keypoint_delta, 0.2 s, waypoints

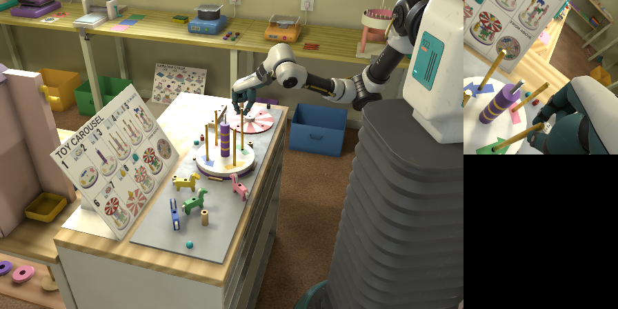R 35 662 1176, -6 100 2, -95 -6 29, 0, tips 16 37 124, 17 57 126, 7 45 63, -10 43 56, -22 42 51. Base. Camera 1652, 0 58 81, 100 0 0

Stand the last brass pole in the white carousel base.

R501503500t501508498i500492497m500500500r500499500l501499500 B500500500
